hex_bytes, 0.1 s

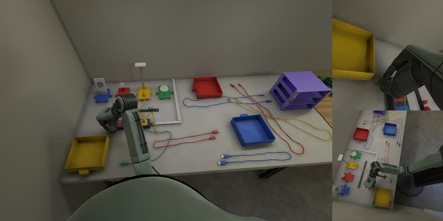R -286 689 424, -4 100 -6, -92 -1 39, 3, tips 19 40 148, 22 70 151, 9 54 76, -14 52 67. Base. Head -17 51. Camera 721, 0 78 62, 100 0 0

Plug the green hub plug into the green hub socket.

7EC8038088178E27FDFFF800800800800800800800800800800800800800800800800800
